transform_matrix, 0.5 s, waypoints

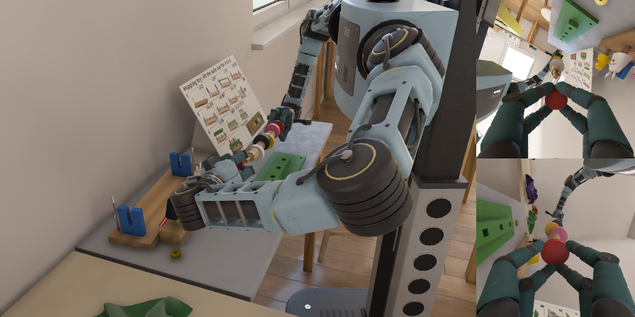R 256 -241 141, 29 94 16, -10 -14 99, 28, tips 19 -23 130, 19 21 130, -19 5 130, -19 -4 131. L 361 120 211, -27 -95 -15, 88 -19 -44, 1, tips 20 8 128, 19 -10 129, -19 -11 129, -19 12 130. Base. Camera 312 884 631, 5 -88 -47, -100 -4 -3
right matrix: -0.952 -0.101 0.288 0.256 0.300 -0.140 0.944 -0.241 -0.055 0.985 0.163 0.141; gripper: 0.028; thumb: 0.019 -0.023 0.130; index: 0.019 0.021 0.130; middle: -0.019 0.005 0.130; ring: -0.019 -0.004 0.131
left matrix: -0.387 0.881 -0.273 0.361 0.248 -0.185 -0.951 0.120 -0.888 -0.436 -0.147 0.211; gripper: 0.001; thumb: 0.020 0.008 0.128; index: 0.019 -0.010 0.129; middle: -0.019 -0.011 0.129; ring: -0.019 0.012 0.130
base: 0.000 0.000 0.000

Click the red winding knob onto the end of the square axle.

right matrix: -0.952 -0.102 0.288 0.256 0.301 -0.145 0.943 -0.241 -0.054 0.984 0.169 0.141; gripper: 0.013; thumb: 0.018 0.010 0.113; index: 0.029 -0.027 0.091; middle: -0.019 -0.037 0.086; ring: -0.019 0.041 0.084
left matrix: -0.388 0.880 -0.273 0.345 0.249 -0.185 -0.951 0.094 -0.887 -0.437 -0.148 0.192; gripper: 0.000; thumb: 0.018 0.000 0.124; index: 0.019 0.007 0.120; middle: -0.019 0.007 0.120; ring: -0.019 -0.007 0.120
base: 0.000 0.000 0.001
